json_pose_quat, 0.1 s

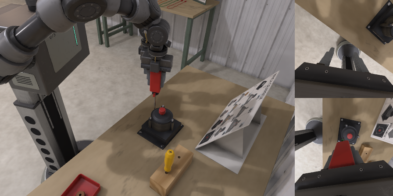R 524 -25 1117, 0 0 -100, 100 1 0, 42. L 432 200 1033, -1 0 -100, 0 -100 0, 59. Base. Camera 662 -694 1616, -19 74 -65, 97 26 2
{"right": {"position": [0.524, -0.025, 1.117], "rotation": [0.002, -0.704, -0.710, 0.001], "gripper": 0.042}, "left": {"position": [0.432, 0.200, 1.033], "rotation": [0.001, 1.000, 0.001, -0.003], "gripper": 0.059}, "base": [0.000, 0.000, 0.000]}

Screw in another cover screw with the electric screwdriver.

{"right": {"position": [0.542, 0.015, 1.117], "rotation": [0.002, -0.707, -0.708, 0.000], "gripper": 0.032}, "left": {"position": [0.431, 0.201, 1.032]}}
